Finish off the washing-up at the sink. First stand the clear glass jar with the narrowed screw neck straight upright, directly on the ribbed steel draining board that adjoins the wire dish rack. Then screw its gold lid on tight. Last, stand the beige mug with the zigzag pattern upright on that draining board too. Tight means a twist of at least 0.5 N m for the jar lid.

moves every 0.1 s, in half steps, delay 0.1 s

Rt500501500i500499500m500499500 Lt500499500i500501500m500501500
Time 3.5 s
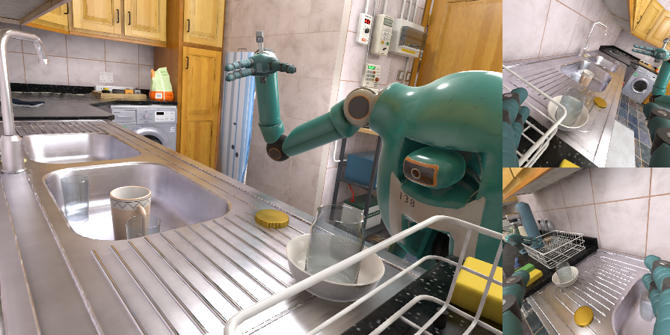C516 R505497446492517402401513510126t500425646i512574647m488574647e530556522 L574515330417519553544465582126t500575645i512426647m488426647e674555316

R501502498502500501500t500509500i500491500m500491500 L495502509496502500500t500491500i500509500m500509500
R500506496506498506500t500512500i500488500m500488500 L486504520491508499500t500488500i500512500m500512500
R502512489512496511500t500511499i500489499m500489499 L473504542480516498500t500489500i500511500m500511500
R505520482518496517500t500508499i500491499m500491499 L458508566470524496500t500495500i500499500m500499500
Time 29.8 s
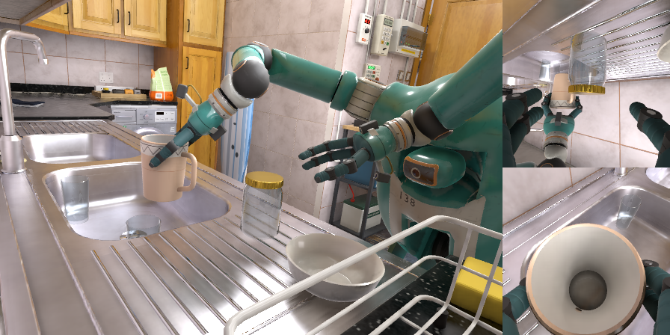C516 R460544410430571501500499600080t500451645i512548647m488548647e502488483 L533538396411545496504500400100t500559646i512442647m488442647e598466341

R545496406500466500500e497496450
R544496408500466500500e501494450
R544496408500464500500
R544496408500464500500
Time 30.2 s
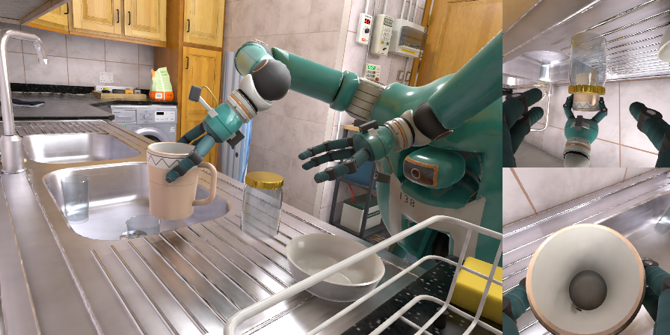C516 R470544389432571483474498597080t500451645i512548647m488548647e502488472 L533538396411545496504500400100t500559646i512442647m488442647e598466341

R541508413501468498500
R535518423501472498500
R522530453500482500500
R507536483
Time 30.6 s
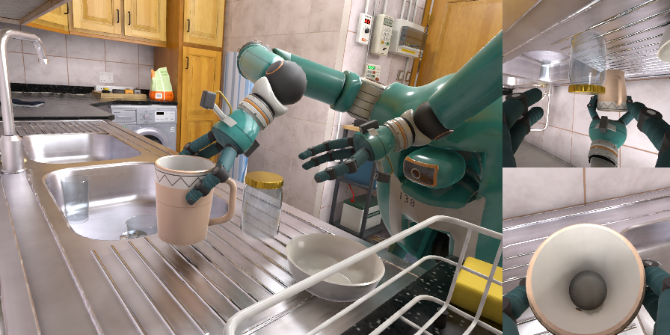C516 R479545370438572468452498588080t500451645i512548647m488548647e502490461 L533538396411545496504500400100t500559646i512442647m488442647e598466341

R500532500 L501500503
R499520502
R502510501
hold
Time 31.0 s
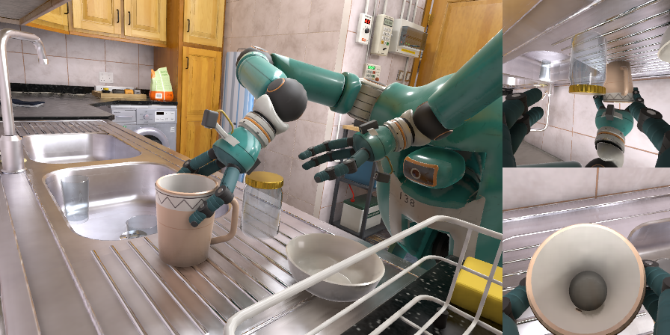C516 R479551367439571466449498586080t500451645i512548647m488548646e502494459 L533538397411545496504500400100t500559646i512442647m488442647e598466341

hold
hold
R500504500t500512500i500489500m500489500
R500502500t500499500i500499500m500499500
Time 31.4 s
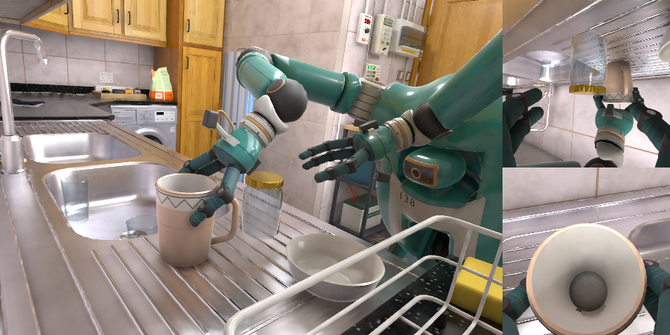C516 R480551368439571465449498586080t500451645i512548647m488548646e502494460 L533538397411545496504500400100t500559646i512442647m488442647e598466341

Rt500498500i500501500m500501500
Rt500498500i500502500m500502500
Rt500497500i500503500m500503500
Rt500493500i500507500m500508500
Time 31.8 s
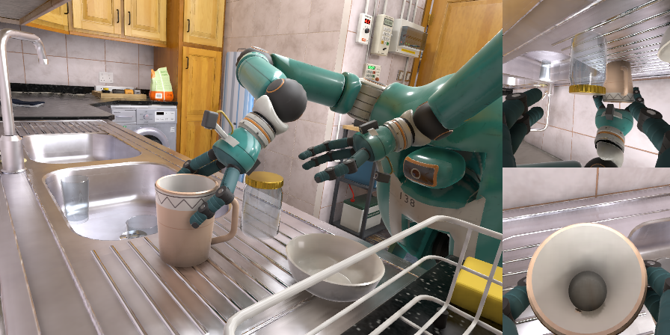C516 R480552368439571466449498586085t500449645i512551647m488551646e502494460 L533538397411545496504500400100t500559646i512442647m488442647e598466341

Rt500488500i500512500m500511500
Ri500509500
hold
R502498501
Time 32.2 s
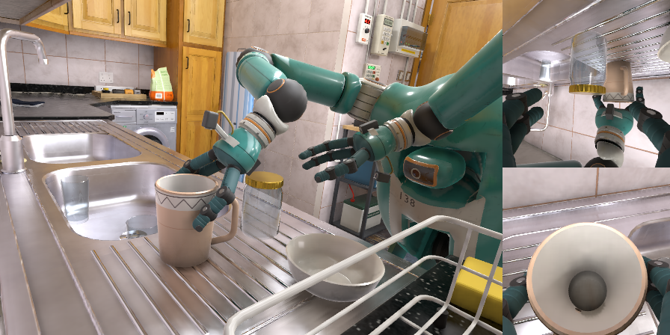C516 R480552368439571466449498586107t500437645i512562647m488561647e502494459 L533538397411545496504500400100t500559646i512442647m488442647e598466341

R505492503t500500501e502490501
R512484507t500501500e502484504
R523472513e503478511
R533458519
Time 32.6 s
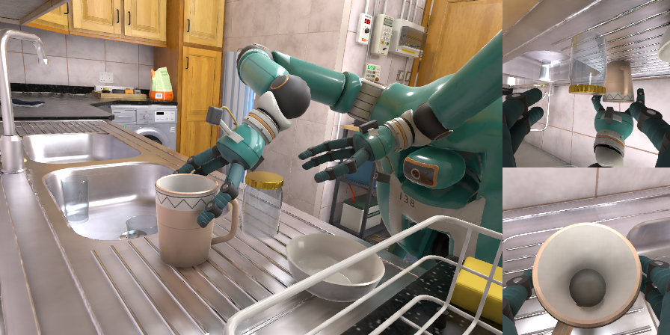C516 R482549369439571466449498586107t500437646i512562647m488562646e502492460 L533538397411545496504500400100t500559646i512442647m488442647e598466341

R542442524t500499500
R547432527t500499500
R545424526
R543424522
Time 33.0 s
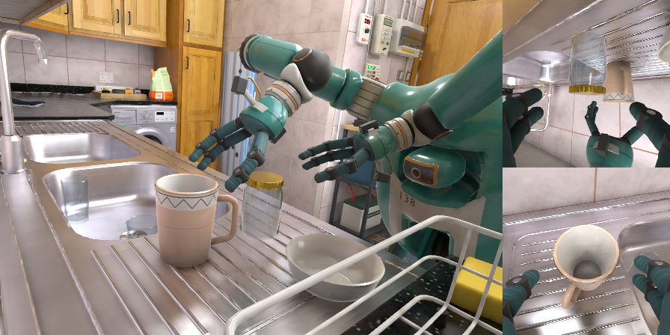C516 R491536374439571466449498586108t500437645i512562647m488562646e503485464 L533538397411545496504500400100t500559646i512442647m488442647e598466341

R537432519
R529442517
R519460511
R510476506e507482504
